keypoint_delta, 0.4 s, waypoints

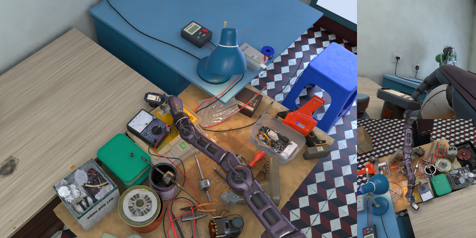R -27 1139 831, -62 54 56, 9 -67 74, 10, tips 12 24 104, 13 55 105, 5 37 56, -8 35 50, -18 34 45. Camera 1244, 3 84 55, 100 -4 0

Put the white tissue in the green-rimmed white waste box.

R502500498502495507500509492t501503500i500496499m500500500r500500500l500500499
